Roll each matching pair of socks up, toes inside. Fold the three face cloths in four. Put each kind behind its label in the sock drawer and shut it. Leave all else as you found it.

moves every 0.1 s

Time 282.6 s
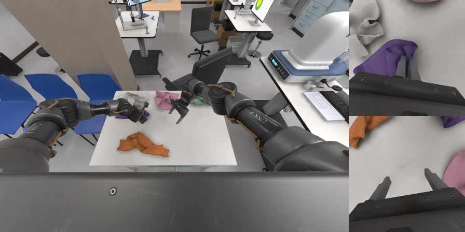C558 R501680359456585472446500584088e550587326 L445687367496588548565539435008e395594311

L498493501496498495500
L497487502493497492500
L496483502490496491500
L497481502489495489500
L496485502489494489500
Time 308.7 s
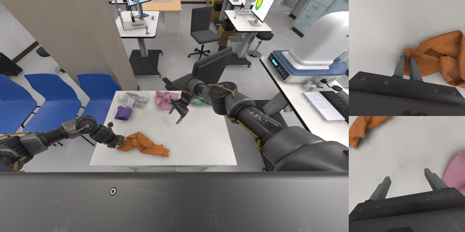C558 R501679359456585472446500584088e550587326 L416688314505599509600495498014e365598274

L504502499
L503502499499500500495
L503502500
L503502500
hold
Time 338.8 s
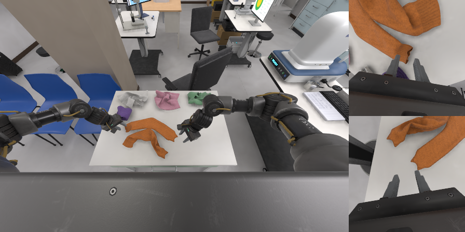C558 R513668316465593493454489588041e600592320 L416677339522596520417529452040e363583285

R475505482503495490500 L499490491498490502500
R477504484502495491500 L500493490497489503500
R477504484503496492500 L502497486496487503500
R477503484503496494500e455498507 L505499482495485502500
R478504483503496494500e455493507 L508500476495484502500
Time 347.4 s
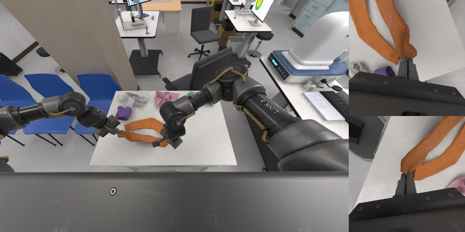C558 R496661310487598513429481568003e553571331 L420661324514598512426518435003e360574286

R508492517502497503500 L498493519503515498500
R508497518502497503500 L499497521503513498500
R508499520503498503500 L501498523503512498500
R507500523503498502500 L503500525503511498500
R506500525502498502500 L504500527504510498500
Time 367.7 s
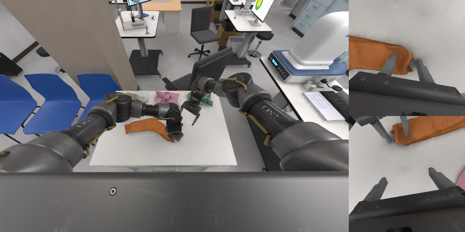C558 R522678355468586461422499563108e563580330 L503689328501599513578507437052e446596321

L500500500
hold
hold
hold
hold
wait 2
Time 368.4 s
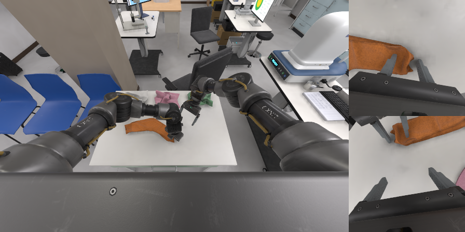C558 R522678355468586461422499563108e563580330 L503688328501599513577507437052e446596321

L500501500
L500502500
hold
L500502500500500500494
L499503501
L498503502500500500489
L497503502
L496502503501500501493
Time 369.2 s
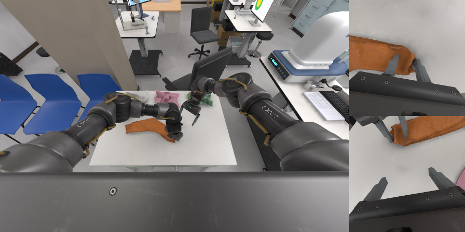C558 R522678355468586461422499563108e563580330 L502689328501599513578507437036e445596321

L495502504
L496502503500500501495
L496503503
L497503502500500500494
L496502503
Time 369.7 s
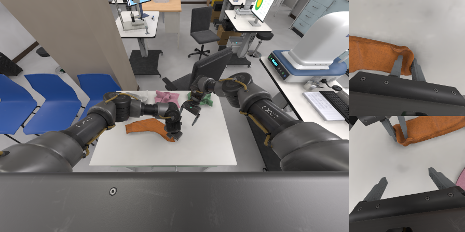C558 R522678355468586461422499563108e563580330 L501689329500599513578508437024e445596322

L496503503501500500495
L496503503
L497503502500501501494
L496502502
L497503502500500500494
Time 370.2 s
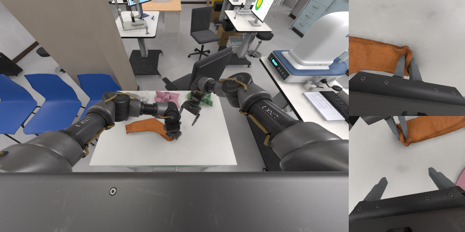C558 R522678355468586461422499563108e563580330 L500688330499599514577510437013e445595322

L496503503501500500494
L497503502
L497503502500500501500
hold
L499503500500500500490
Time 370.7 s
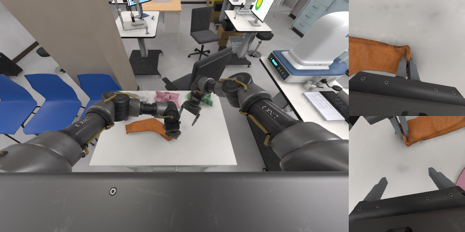C558 R522678355468586461422499563108e563580330 L499688331498599515577511437005e444595322

L499503500
hold
hold
L499503500
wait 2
L499498500499500498500
L498496500497500495500
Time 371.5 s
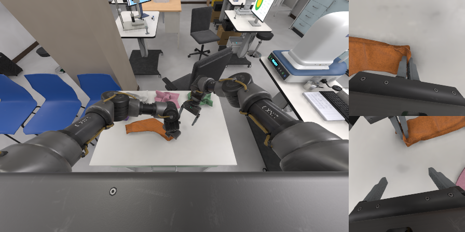C558 R522678355468586461422499563108e563580330 L499688331499599515577510437004e443595322

L498492501495499491500
L497488502494499488500
L496488502494499486500
L496491503494500486500
L495493504493499486500
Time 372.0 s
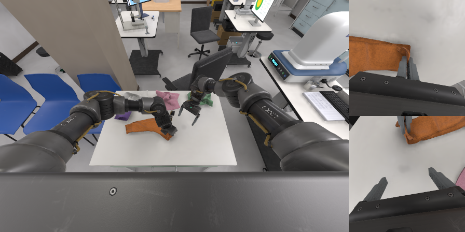C558 R522678355468586461422499563108e563580330 L497683332518598506577489438004e427594322

L494494505493499487500
L493495505493499487500
L493496505494499486500
L492496506494499486500
L492497506493499487500
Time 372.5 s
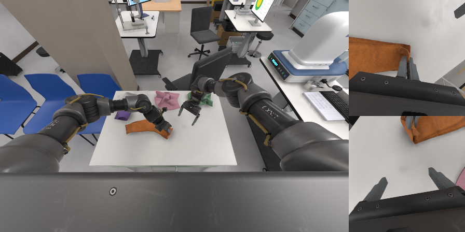C558 R522678355468586461422499563108e563580330 L494681334538592497574468441004e412595317

L492498506493499487500
L493500506492499487500
L492503506492499488500
L492506506492499488500
L492508506491499488500
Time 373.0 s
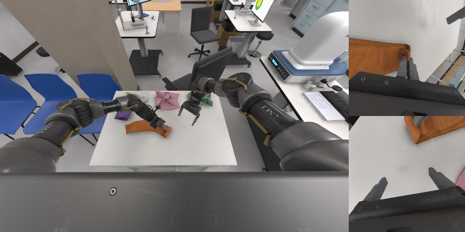C558 R522678355468586461422499563108e563580330 L490681338559580486564443448004e406598313

L492510505491499488500
L494509505493499490500
L495508504495499493500
hold
L499502501499500499500
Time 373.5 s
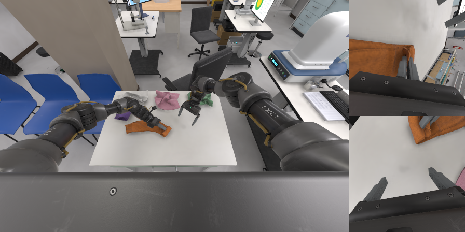C558 R522678355468586461422499563108e563580330 L487685340570568478555429456004e408601312

L500500500
hold
hold
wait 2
L498500502
L497501503500501500500
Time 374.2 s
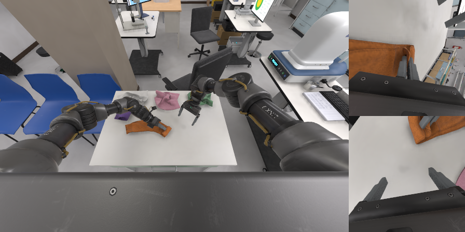C558 R522678355468586461422499563108e563580330 L487685340570568478555429456004e408601312

L496502504500501501500
L496502504500501501500
L496501504500501502500
L496501503
L497501502500501501500
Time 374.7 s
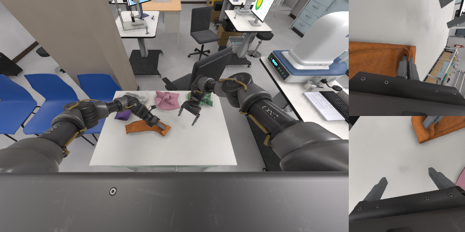C558 R522678355468586461422499563108e563580330 L485686342568569477556430455004e410600314

hold
hold
hold
hold
L502499499500500500510
L503498498500500500521
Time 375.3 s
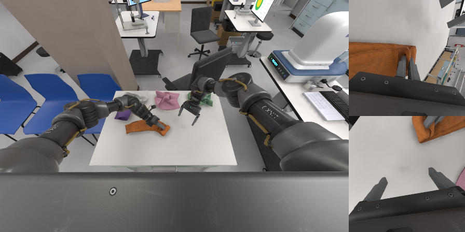C558 R522678355468586461422499563108e563580330 L485685342568569477555430455013e410600314

L503495497
L501495498500500501507
L500494499
L499491500e493492502
L497489500
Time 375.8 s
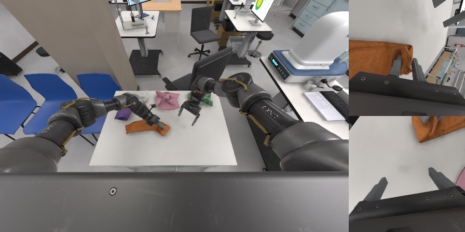C558 R522678354468586461422499563108e563580330 L485682341568570476556431455027e408598314

L495488501
L492489502
L490489504500500500503
L490491504
L492493503
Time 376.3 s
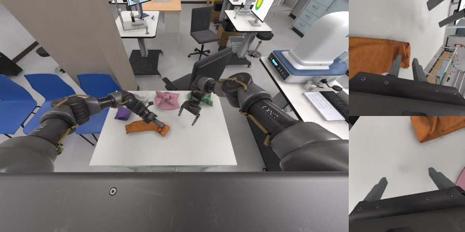C558 R522678355468586461422499563108e563580330 L481677343568570477556431455030e404594314

L495496501
hold
hold
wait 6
L501498500502500502500
L502496500505500505505
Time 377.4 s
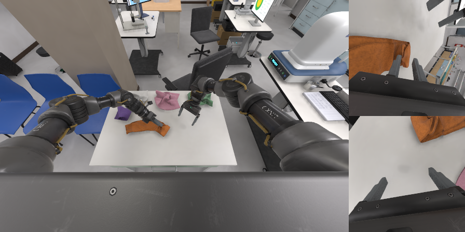C558 R522678355468586461422499563108e563580330 L480676343567571477556431454030e402594314

L504493499508500509500
L506493498510500512509
L507493497511500513500
L506495497511500514513
L506496497511500514500
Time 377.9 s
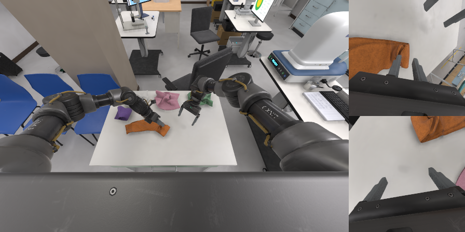C558 R522678355468586461422499563108e563580330 L482673342554583488567449446030e401590316

L507498497511500514516
L508500496511500513500
L509501495510500514500
L511503493510500514500
L512504491510500514503e534498512
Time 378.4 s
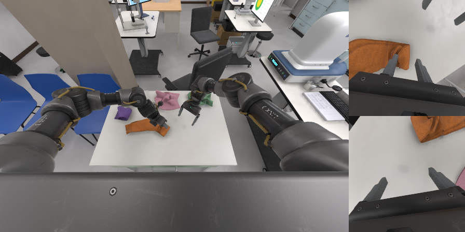C558 R522678355468586461422499563108e563580330 L486673341532595504576477439046e410588320

L513507489510500514500e539499511
L512509490510499515500
L509511491510499515500
L505512495509499514500
L500516500506500509500
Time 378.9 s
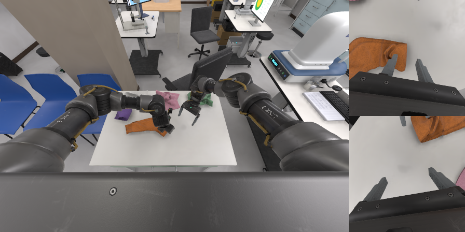C558 R522679355468586461422499563108e563580330 L491678336506597522578509439049e429589324

L496520503
L492519505
L494513504
L497507502
hold
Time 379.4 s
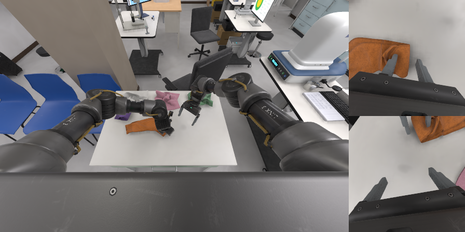C558 R522679355468586461422499563108e563580330 L490685337503597524578513439048e431593322

L500500500
hold
hold
hold
hold
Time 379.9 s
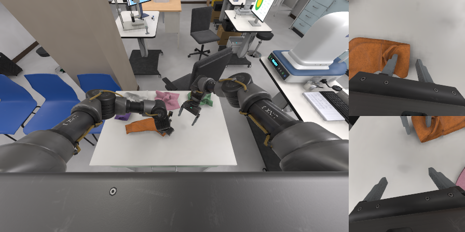C558 R522679355468586461422499563108e563580330 L490685338503597524578513439048e431593322

L501499500
hold
hold
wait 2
L500502500
L500503500
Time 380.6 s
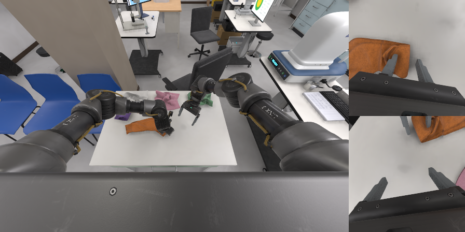C558 R522679355468586461422499563108e563580330 L490686338503597524578513439048e431593322

L500505500
L500505500
L500505500
L500504500
L500505499
